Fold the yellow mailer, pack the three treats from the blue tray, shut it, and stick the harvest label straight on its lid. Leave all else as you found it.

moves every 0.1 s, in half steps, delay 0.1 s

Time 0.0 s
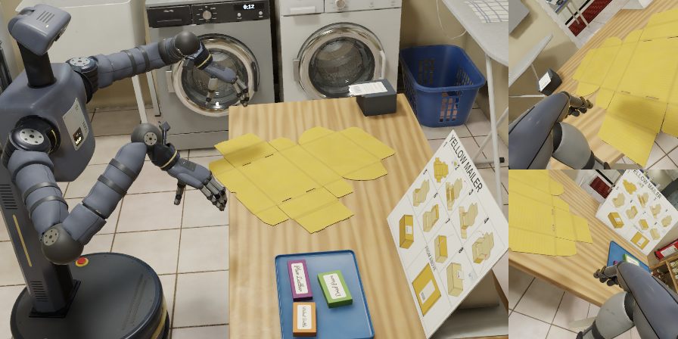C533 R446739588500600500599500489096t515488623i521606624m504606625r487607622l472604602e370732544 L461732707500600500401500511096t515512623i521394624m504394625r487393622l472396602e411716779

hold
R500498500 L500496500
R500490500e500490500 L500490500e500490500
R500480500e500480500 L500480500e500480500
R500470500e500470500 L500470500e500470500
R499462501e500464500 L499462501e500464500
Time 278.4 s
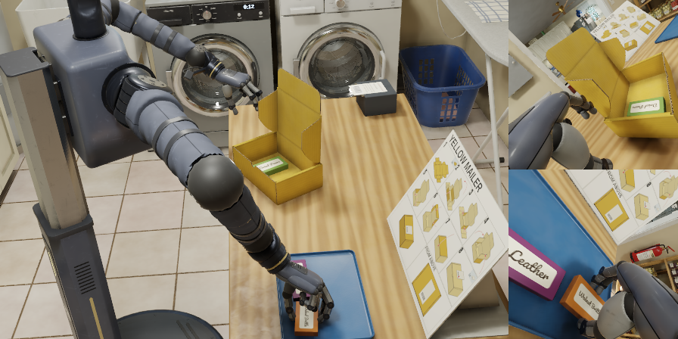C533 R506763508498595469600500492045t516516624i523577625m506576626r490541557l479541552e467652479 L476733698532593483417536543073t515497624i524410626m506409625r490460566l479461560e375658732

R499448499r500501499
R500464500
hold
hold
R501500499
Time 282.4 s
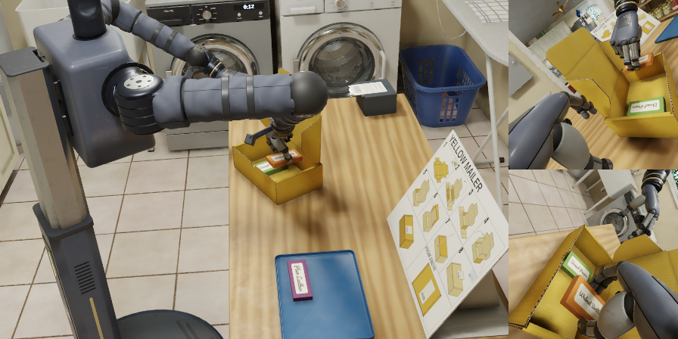C533 R502741641528595512457501590045t515517624i523577625m506576626r490542556l478541551e511648551 L476733699532593483417536543073t515497624i524410626m506409625r490460566l479461560e375658732

R500498518501492499500e496480538
Re499494508
hold
hold
R501518499i500496500m500486496e502524496
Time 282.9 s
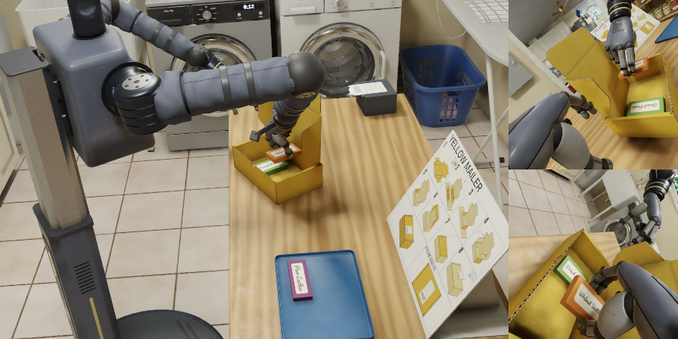C533 R502741646527595515450500587045t515517624i523577625m506576626r490542556l478541551e511643559 L476733699532593483417536543073t515497624i524410626m506409625r490460566l479461560e375658732

R501538499e504550486
R500554497e501572483
R503560497e498578483 Le497506500
R500562497e495572491
R499558499e494554500
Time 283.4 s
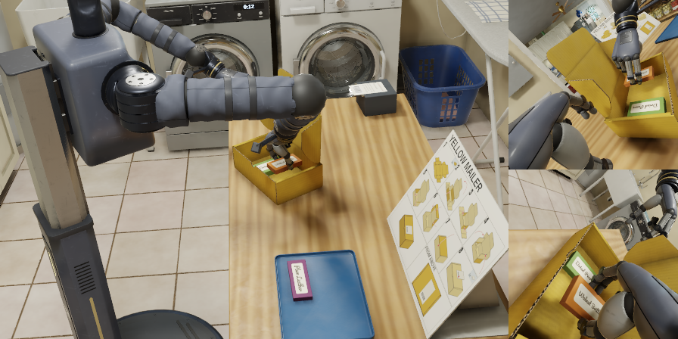C533 R502750646527595515450500587045t515517624i523577625m507576626r490542556l478541551e511656556 L476733699532593483417536543073t515497624i524410626m506409625r490460566l479461560e375658732

R501546501e494536505
R500540500e495526510
R500524500e497516505
R499514499e497514503
Re499506499
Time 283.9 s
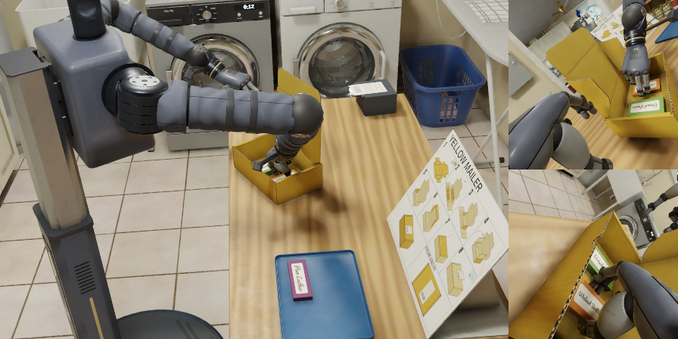C533 R502764645527595515450500587045t515517624i523577625m507576626r490542556l478541551e510666558 L476733699532593483417536543073t515497624i524410626m506409625r490460566l479461560e374659732

hold
hold
hold
R501504499t500509499i500498500m499493498
Rt500501500i500501500m500499500
Rt500499500i500502500m500502500
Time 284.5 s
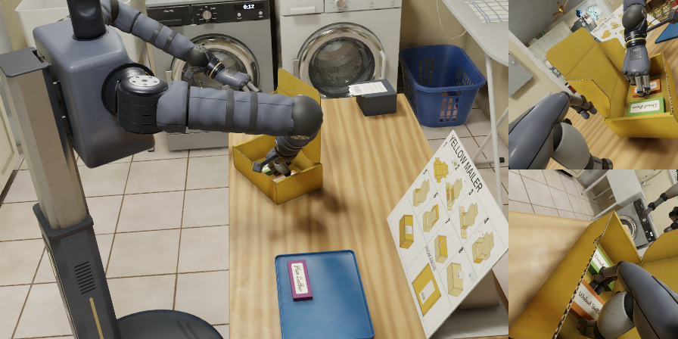C533 R502764645527595516450500587046t515516624i523577625m506576626r490542556l478541551e510667558 L476733698532593483417536543073t515497624i524410626m506409625r490460566l479461560e374658732

Rt500498500i500503500m500503500
Rt500497500i500505500m500504500
Rt500495500i500508500m500507500r500499502l500499502
Ri500509501m500505500r500497503l500499504
Rt500498500i501509501r500498506l500499503
Ri501508500r500499504l501499505
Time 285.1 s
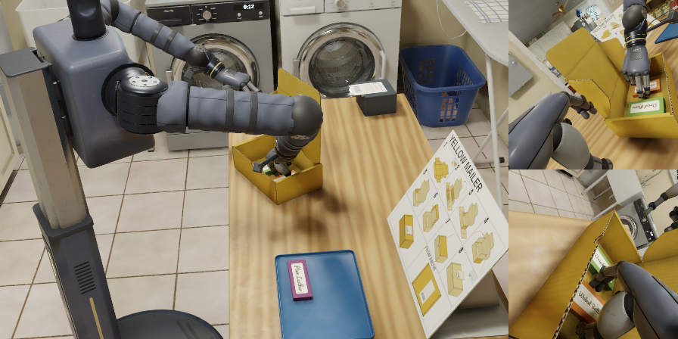C533 R502764645527595516450500587057t515510625i523581625m507584626r490541558l478541553e510667558 L476733698532593483417536543073t515497624i524410626m506409625r490460566l479461560e374658732

Rr500500503
Ri502505500r500500502l501499504
R499502501i502504500r500500502l500500502
R499500501r500500502
R497498500r500500502l500500501
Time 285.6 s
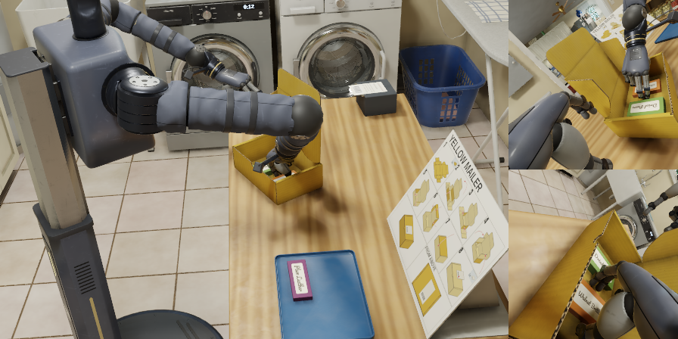C533 R502764645527595516450500587061t515510625i524587626m507584626r490540564l479539559e510667558 L476733698532593483417536543073t515497624i524410626m506409625r490460566l479461560e374658732

R499488499i501501500
R501472499i499497500
R500454500i499495500
R499442501
R500452500
